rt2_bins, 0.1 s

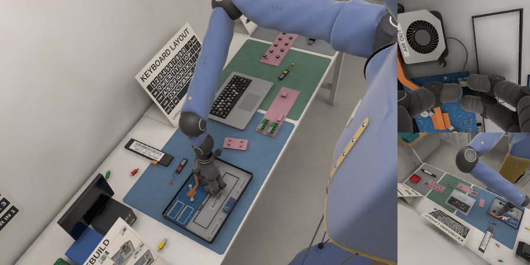R 596 -53 22, 3 5 -100, -91 41 -1, 1, tips 0 -14 159, 15 13 161, -15 7 159. Base. Camera 207 581 1239, 33 -55 -77, -92 -35 -14

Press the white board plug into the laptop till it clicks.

0 128 128 127 128 128 128 255 128 130 126 128 127 127 128 127 127 128 128 128
